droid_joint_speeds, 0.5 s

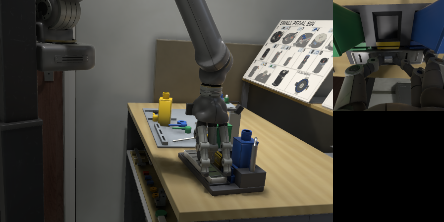R joints 67 49 0 101 -11 34 43, 267 -509 874, -1 -1 -100, -47 -88 1, 26, tips 0 -26 176, 30 100 175, 0 23 178, -30 99 175. Torso joints 866. Base. Camera -450 -1146 1234, 64 73 -24, 76 -65 6

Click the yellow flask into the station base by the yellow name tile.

[-0.01, -0.07, 0.00, 0.04, 0.00, 0.04, -0.01, 0.62, 0.000, -0.028, 0.000, 0.000, 0.042, -0.031, 0.000, 0.029, 0.000, 0.000, 0.041, -0.030, 0.000, 0.000, 0.000, 0.000]
